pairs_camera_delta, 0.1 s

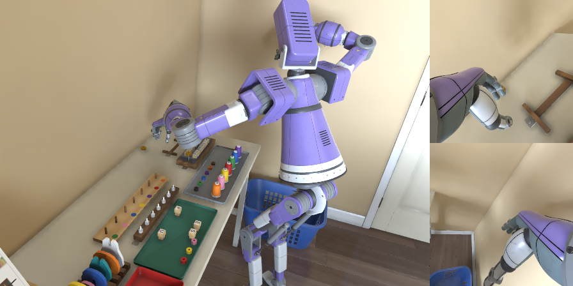R 385 -461 1821, -8 87 49, -59 -43 68, 96, tips 15 -12 123, 21 106 124, 4 106 125, -13 107 122. L -263 -23 1634, -7 87 49, 84 32 -44, 44, tips 15 -17 124, 24 -76 125, 6 -76 125, -10 -40 66. Base. Camera 893, 8 -87 -48

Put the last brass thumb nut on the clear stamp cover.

R: position x=+0 y=+0 z=+0 | L: position x=-34 y=-10 z=+13 rotation rx=+1.6 ry=-22.8 rz=-12.4 grip=+1 thumb thumb_x=+0 thumb_y=+1 thumb_z=+0 ring ring_x=-1 ring_y=+0 ring_z=+0 | base forward=+0 left=+0 turn_left=+0.0
